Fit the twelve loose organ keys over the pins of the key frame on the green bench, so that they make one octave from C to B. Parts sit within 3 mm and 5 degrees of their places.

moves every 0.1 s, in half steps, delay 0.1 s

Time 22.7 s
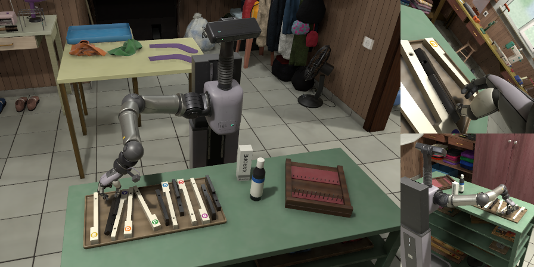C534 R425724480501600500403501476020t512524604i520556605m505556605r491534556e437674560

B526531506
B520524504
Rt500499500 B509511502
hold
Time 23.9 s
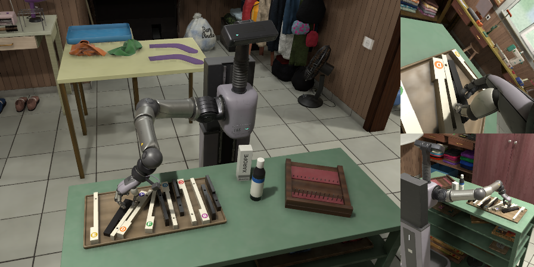C534 R439724472500600500403500474021t513523604i520556605m505556605r491534556e449674553

R507456503500502500500t500504499i500498499m500498499r500500499
R515448504500506500500t501512496i499494498m500494498r500500498
R543454509500518500500t499495501i500502501m500502501r500500501
R572470513500530500500
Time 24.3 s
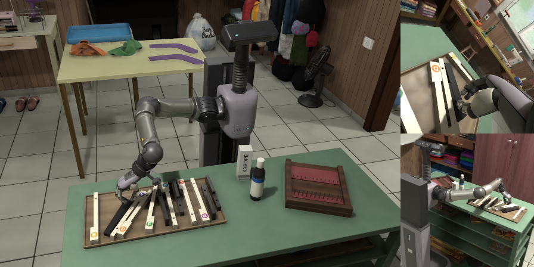C534 R441717472500600500402500478007t514532602i519551604m505551604r491534554e450671553

R595494517500538500500
R599510519500542500500
R576520515500532500500e529488468
R548520510500522500500
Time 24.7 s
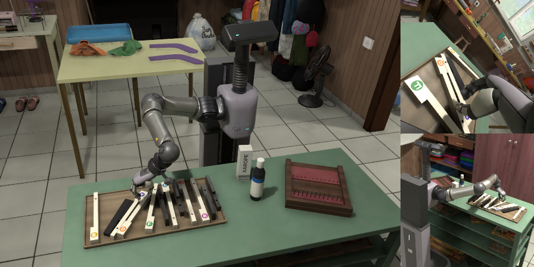C534 R456717475500600500400500499018t512524604i520555605m505555605r491534555e456665548

R525514507
R511508505
hold
hold
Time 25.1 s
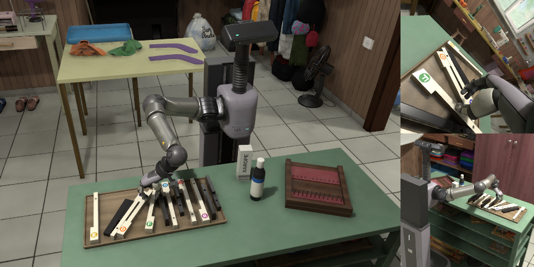C534 R458719476500600500400500503018t512524604i520555605m505555605r491534555e457666546

hold
R502514499
R502530499501500502500
R502544499
R503548500
